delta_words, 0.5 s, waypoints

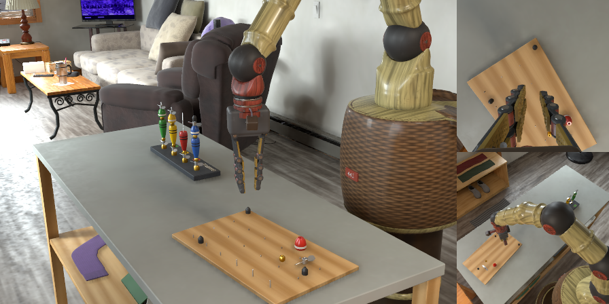R 35 495 1281, 0 100 1, 99 0 12, 24. Base. Camera 628, -1 31 95, 100 3 0

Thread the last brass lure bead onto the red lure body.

R right 64 down 68 near 161 tipnear 1 cw 10
